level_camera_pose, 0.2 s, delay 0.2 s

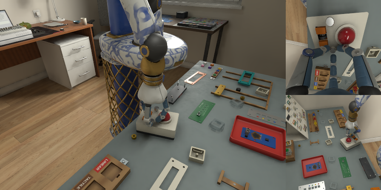R 24 408 460, 0 100 1, 62 1 -78, 23, tips 0 -19 147, 17 10 147, -17 10 146. Base. Camera 480, -1 56 83, 100 2 0
R506602365500600501562501422023t500500500i500500500m500500500 B500500500

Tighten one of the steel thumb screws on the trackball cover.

R506603365499600501600501509023i501500499
